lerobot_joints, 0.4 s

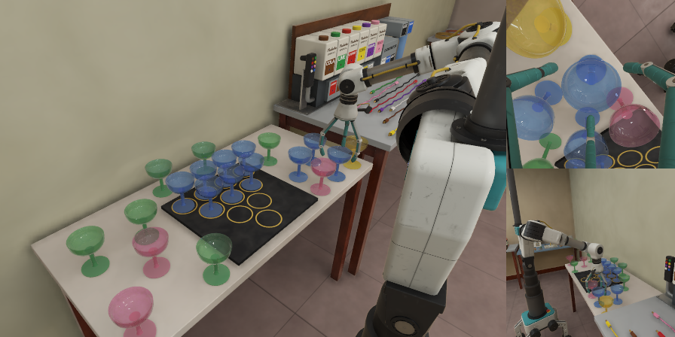R joints 59 106 -81 111 90 -65 -88, 301 -657 112, 0 0 -100, -6 100 0, 114, tips 0 -64 200, 55 32 199, -55 32 200. Torso joints 344. Base. Camera 76 495 771, 38 -74 -55, -89 -46 0
{"j1.pos": 58.5, "j2.pos": 106.2, "j3.pos": -81.1, "j4.pos": 110.6, "j5.pos": 89.8, "j6.pos": -64.5, "j7.pos": -88.0, "grip.pos": 65, "thumb_x.pos": 0.0, "thumb_y.pos": -63.7, "thumb_z.pos": 199.5, "index_x.pos": 55.1, "index_y.pos": 31.7, "index_z.pos": 199.5, "middle_x.pos": -54.9, "middle_y.pos": 31.8, "middle_z.pos": 199.8, "t1.pos": 343.9, "forward.pos": 0.0, "left.pos": 0.0, "turn_left.pos": 0.0}

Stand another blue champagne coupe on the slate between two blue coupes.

{"j1.pos": 58.5, "j2.pos": 106.4, "j3.pos": -81.1, "j4.pos": 111.0, "j5.pos": 89.7, "j6.pos": -64.5, "j7.pos": -87.9, "grip.pos": 66, "thumb_x.pos": 0.0, "thumb_y.pos": -63.6, "thumb_z.pos": 199.5, "index_x.pos": 54.9, "index_y.pos": 31.4, "index_z.pos": 199.5, "middle_x.pos": -54.7, "middle_y.pos": 31.5, "middle_z.pos": 199.7, "t1.pos": 343.9, "forward.pos": 0.0, "left.pos": 0.3, "turn_left.pos": 0.0}
